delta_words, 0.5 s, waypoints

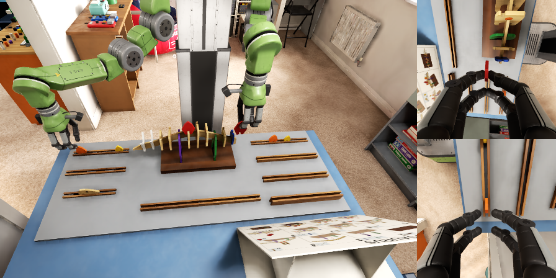R -486 616 532, 0 100 0, 11 0 -99, 17, tips 18 -17 147, 18 17 147, -18 16 147, -18 -17 147. L 141 478 513, 1 100 -6, -13 6 99, 0, tips 18 7 146, 18 -8 147, -18 -4 146, -18 5 145. Base. Camera 698, 3 74 68, 100 -4 0

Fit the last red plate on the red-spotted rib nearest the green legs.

R right 0 tipaway 0 open 1t500500500i500500500m500500499r500500500 L left 108 up 27 away 27 tipnear 1t501474484i500538473m500536473r500465475 B500500500
